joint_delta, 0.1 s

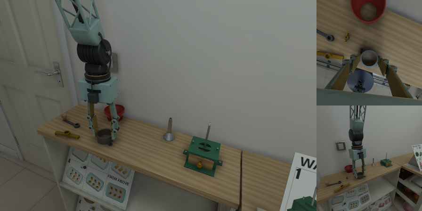R joints -7 37 120 0 23 -5, 679 75 905, 0 0 -100, 21 -98 0, 71. Torso joints 144. Camera 176 -356 1395, 82 31 -49, 38 -92 5

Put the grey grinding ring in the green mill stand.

R522481493501526460487
